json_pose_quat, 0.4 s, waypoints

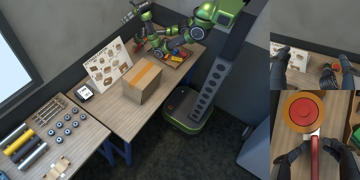R 654 49 49, 3 -36 -93, -97 -23 6, 42, tips 0 -30 145, 12 29 147, -12 29 147. L 656 218 451, 70 13 -71, 18 -98 0, 126, tips 0 75 145, 12 -74 147, -12 -74 147. Base. Camera -205 1258 1368, 35 -46 -82, -79 -61 1
{"right": {"position": [0.654, 0.049, 0.049], "rotation": [0.134, 0.773, -0.608, 0.123], "gripper": 0.042, "thumb": [0.000, -0.030, 0.145], "index": [0.012, 0.029, 0.147], "middle": [-0.012, 0.029, 0.147]}, "left": {"position": [0.656, 0.218, 0.451], "rotation": [0.034, -0.920, -0.082, -0.381], "gripper": 0.126, "thumb": [0.000, 0.075, 0.145], "index": [0.012, -0.074, 0.147], "middle": [-0.012, -0.074, 0.147]}, "base": [0.000, 0.000, 0.000]}

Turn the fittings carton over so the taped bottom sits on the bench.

{"right": {"position": [0.654, 0.049, 0.099], "thumb": [0.000, -0.031, 0.145], "middle": [-0.012, 0.029, 0.146]}, "left": {"thumb": [0.000, 0.074, 0.146], "index": [0.012, -0.073, 0.147]}}
